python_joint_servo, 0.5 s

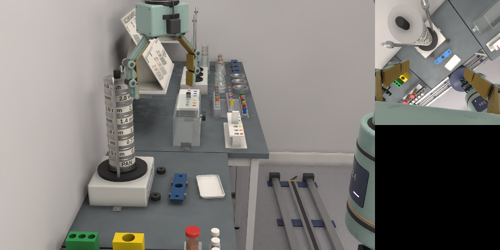R joints 1 26 112 0 43 50, 704 -8 331, 0 0 -100, -77 -63 0, 176. Torso joints 150. Camera 595 1161 703, 3 -93 -37, -100 -4 0
arm.servo_j([0.012, 0.449, 1.947, -0.001, 0.747, 0.875])
arm.gripper.move(0.176)
torso.move(0.150)

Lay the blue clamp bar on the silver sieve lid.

arm.servo_j([0.030, 0.573, 2.065, 0.003, 0.501, 0.487])
